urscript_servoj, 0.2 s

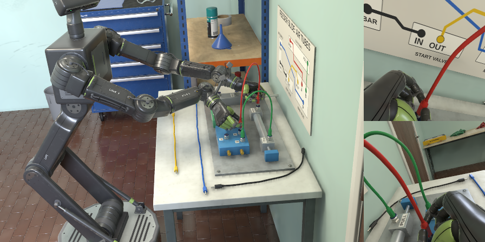R joints 59 -2 -64 50 -15 -93 156, 692 -113 910, 80 -10 -59, -7 -100 7, 1, tips 18 35 106, 19 57 107, 7 45 63, -10 43 56, -22 42 51. L joints 57 18 -52 52 40 -24 75, 757 103 912, 40 -71 -57, -89 -46 -5, 1, tips 18 -35 106, 19 -57 108, 7 -45 62, -10 -43 56, -22 -42 51. Torso joints 425. Base. Camera 766 -1785 1802, -17 87 -46, 99 15 -8
servoj([1.0286, -0.0377, -1.1132, 0.8787, -0.2660, -1.6221, 2.7190]) # right
rq_move(251) # right
set_thumb([0.018, 0.035, 0.106]) # right
set_index([0.019, 0.057, 0.107]) # right
set_middle([0.007, 0.045, 0.063]) # right
set_ring([-0.010, 0.043, 0.056]) # right
set_little([-0.022, 0.042, 0.051]) # right
servoj([0.9936, 0.3121, -0.9011, 0.9006, 0.6938, -0.4271, 1.3172]) # left
rq_move(253) # left
set_thumb([0.018, -0.035, 0.106]) # left
set_index([0.019, -0.057, 0.108]) # left
set_middle([0.007, -0.045, 0.062]) # left
set_ring([-0.010, -0.043, 0.056]) # left
set_little([-0.022, -0.042, 0.051]) # left
set_torso([0.425])
set_base([0.000, 0.000, 0.0000])

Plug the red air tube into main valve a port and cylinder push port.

servoj([1.0350, -0.0396, -1.1356, 0.8609, -0.2439, -1.6123, 2.7341]) # right
rq_move(255) # right
set_thumb([0.020, 0.050, 0.097]) # right
set_index([0.022, 0.040, 0.095]) # right
set_middle([0.007, 0.045, 0.062]) # right
set_ring([-0.011, 0.042, 0.056]) # right
set_little([-0.021, 0.042, 0.051]) # right
servoj([0.9913, 0.3058, -0.9060, 0.8810, 0.7022, -0.4148, 1.3069]) # left
rq_move(255) # left
set_thumb([0.019, -0.051, 0.098]) # left
set_index([0.022, -0.039, 0.094]) # left
